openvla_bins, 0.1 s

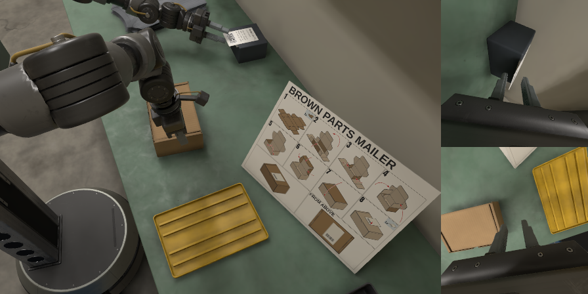R -100 -33 890, 17 51 84, 24 81 -54, 30. L 14 -410 1259, 94 33 7, 26 -60 -75, 30. Base. Camera 899, 0 -56 -83

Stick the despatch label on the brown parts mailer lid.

128 128 128 128 128 128 70 130 128 129 128 128 127 0 128 128 128
